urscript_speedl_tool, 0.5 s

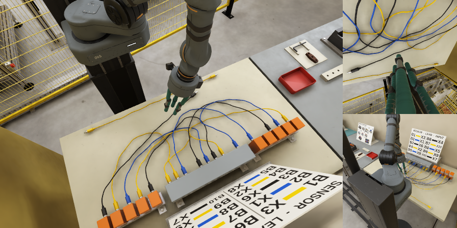R -24 704 381, -27 96 -12, -26 -19 -95, 30. Base. Camera 1683, -3 89 45, 100 4 0

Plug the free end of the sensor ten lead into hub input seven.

speedl(in_tool([0.083, -0.181, 0.006, -0.06, 0.11, -0.66]), a=5)
rq_move(195)
set_base([0.000, 0.000, 0.000])
